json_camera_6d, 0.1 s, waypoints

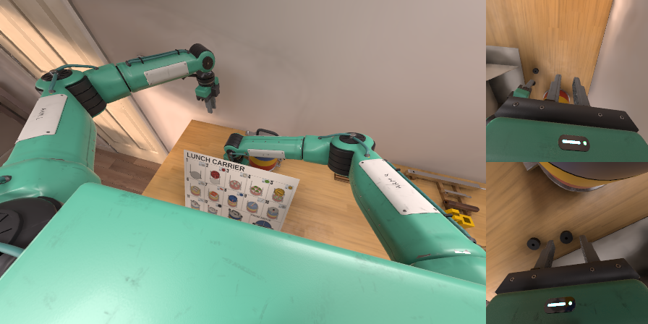R -30 48 800, 0 54 84, 80 50 -33, 50. L -141 -244 732, 0 54 84, 37 -78 50, 23. Base. Camera 740, 0 -54 -84
{"right": {"position": [-0.030, 0.048, 0.800], "rotation": [0.600, -0.674, 0.432, 0.800, 0.504, -0.325], "gripper": 0.050}, "left": {"position": [-0.141, -0.244, 0.732], "rotation": [-0.928, -0.314, 0.203, 0.374, -0.781, 0.501], "gripper": 0.023}, "base": [0.000, 0.000, 0.000]}

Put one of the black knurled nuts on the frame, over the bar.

{"right": {"position": [-0.030, 0.052, 0.808], "rotation": [0.612, -0.668, 0.424, 0.791, 0.516, -0.328], "gripper": 0.050}, "left": {"position": [-0.141, -0.244, 0.732], "rotation": [-0.925, -0.320, 0.206, 0.381, -0.777, 0.502], "gripper": 0.023}, "base": [0.000, -0.001, 0.000]}
